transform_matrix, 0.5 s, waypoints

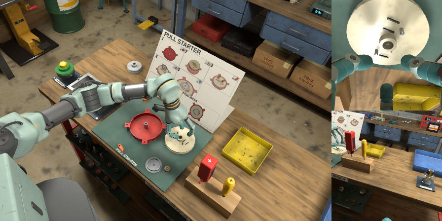R 314 -410 311, 79 60 -12, 52 -76 -38, 142, tips 0 -82 147, 71 41 147, -71 41 147. L 602 240 85, 19 -28 -94, 45 88 -17, 42, tips 0 29 146, 25 -15 146, -25 -15 146. Base. Camera 251 -227 950, 31 54 -78, 88 -47 3
right matrix: 0.322 0.520 0.791 0.314 -0.239 -0.764 0.600 -0.410 0.916 -0.382 -0.121 0.311; gripper: 0.142; thumb: 0.000 -0.082 0.147; index: 0.071 0.041 0.147; middle: -0.071 0.041 0.147
left matrix: -0.873 0.448 0.194 0.602 0.388 0.878 -0.281 0.240 -0.296 -0.170 -0.940 0.085; gripper: 0.042; thumb: 0.000 0.029 0.146; index: 0.025 -0.015 0.146; middle: -0.025 -0.015 0.146
base: 0.000 0.000 0.000

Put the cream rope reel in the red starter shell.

right matrix: 0.322 0.520 0.791 0.314 -0.238 -0.764 0.599 -0.410 0.916 -0.382 -0.122 0.311
left matrix: -0.822 0.546 0.161 0.602 0.485 0.820 -0.302 0.241 -0.297 -0.170 -0.940 0.044
